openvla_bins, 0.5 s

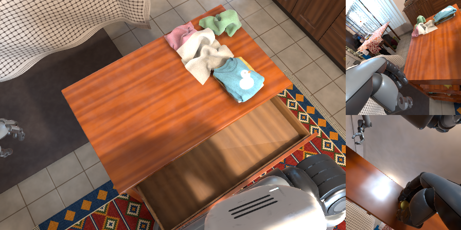R 288 306 1115, -54 -64 54, -17 -55 -82, 17, tips 15 30 123, 25 62 124, 6 65 126, -14 58 121. L -449 80 796, 0 35 94, -37 87 -32, 29, tips 16 -24 123, 26 -69 124, 6 -70 125, -15 -70 121. Base. Camera 1834, -1 -36 -93

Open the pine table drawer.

130 129 127 124 129 126 75 129 122 129 129 135 128 128 134 128 127 137 128 128 128 128 128 128 128 79 128 128 128 128 128 128 128 128 128 128 128 128 128 128 128
